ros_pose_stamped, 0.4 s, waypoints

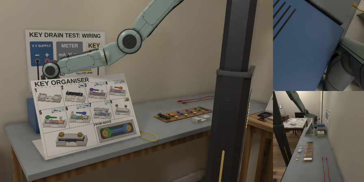R 611 302 837, 33 49 -81, -45 -67 -59, 0, tips 20 43 129, 25 66 132, 8 54 76, -13 51 67. Base. Camera -214 1063 1265, 44 -87 -23, -89 -46 3
pose: {position: {x: 0.6113, y: 0.3023, z: 0.8366}, orientation: {x: -0.909, y: 0.277, z: -0.092, w: 0.297}}
gripper: {position: 0.0000}
thumb: {thumb_x: 0.0199, thumb_y: 0.0433, thumb_z: 0.1286}
index: {index_x: 0.0247, index_y: 0.0657, index_z: 0.1318}
middle: {middle_x: 0.0080, middle_y: 0.0537, middle_z: 0.0762}
ring: {ring_x: -0.0134, ring_y: 0.0513, ring_z: 0.0675}
base: {forward: 0.0000, left: 0.0000, turn_left: 0.000}

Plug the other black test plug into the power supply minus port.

pose: {position: {x: 0.6096, y: 0.3026, z: 0.8366}, orientation: {x: -0.909, y: 0.277, z: -0.089, w: 0.297}}
gripper: {position: 0.0002}
thumb: {thumb_x: 0.0263, thumb_y: 0.0669, thumb_z: 0.1145}
index: {index_x: 0.0299, index_y: 0.0430, index_z: 0.1152}
middle: {middle_x: 0.0079, middle_y: 0.0538, middle_z: 0.0768}
ring: {ring_x: -0.0134, ring_y: 0.0510, ring_z: 0.0680}
base: {forward: -0.0001, left: 0.0000, turn_left: 0.000}
